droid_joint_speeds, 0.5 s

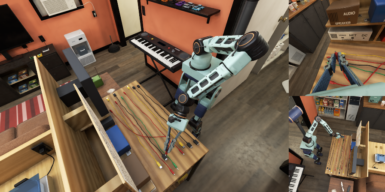R joints -71 60 -51 118 153 38 -115, 593 279 123, 71 29 -65, 38 -93 0, 11. Torso joints 429. Base. Camera 800 487 889, -32 -58 -74, -80 59 -11

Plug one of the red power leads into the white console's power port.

[-0.04, 0.41, -0.24, -0.12, 0.01, -0.28, 0.78, 1.00, -0.001, 0.000, 0.000, 0.000]
